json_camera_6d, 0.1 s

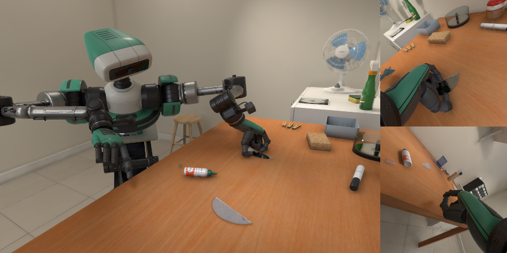R -198 131 612, 8 99 -14, 60 -16 -79, 0, tips 33 78 94, 28 110 122, 5 40 64, -10 37 59, -22 37 55. L 224 98 776, 13 99 10, -87 16 -46, 22, tips 17 -20 106, 17 -72 107, 6 -44 74, -10 -40 66, -21 -39 59. Camera 1077, -3 -95 -30
{"right": {"position": [-0.198, 0.131, 0.612], "rotation": [0.799, 0.023, 0.601, 0.597, -0.156, -0.787], "gripper": 0.000, "thumb": [0.033, 0.078, 0.094], "index": [0.028, 0.110, 0.122], "middle": [0.005, 0.040, 0.064], "ring": [-0.010, 0.037, 0.059], "little": [-0.022, 0.037, 0.055]}, "left": {"position": [0.224, 0.098, 0.776], "rotation": [0.474, 0.027, -0.880, -0.871, 0.157, -0.465], "gripper": 0.022, "thumb": [0.017, -0.020, 0.106], "index": [0.017, -0.072, 0.107], "middle": [0.006, -0.044, 0.074], "ring": [-0.010, -0.040, 0.066], "little": [-0.021, -0.039, 0.059]}}

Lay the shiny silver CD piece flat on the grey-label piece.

{"right": {"position": [-0.198, 0.132, 0.612], "rotation": [0.798, 0.022, 0.602, 0.597, -0.154, -0.787], "gripper": 0.000, "thumb": [0.033, 0.078, 0.094], "index": [0.029, 0.110, 0.121], "middle": [0.005, 0.040, 0.065], "ring": [-0.010, 0.038, 0.059], "little": [-0.022, 0.037, 0.055]}, "left": {"position": [0.225, 0.103, 0.778], "rotation": [0.473, 0.034, -0.880, -0.872, 0.157, -0.463], "gripper": 0.019, "thumb": [0.016, -0.022, 0.106], "index": [0.017, -0.070, 0.107], "middle": [0.006, -0.044, 0.071], "ring": [-0.010, -0.040, 0.063], "little": [-0.021, -0.039, 0.056]}}
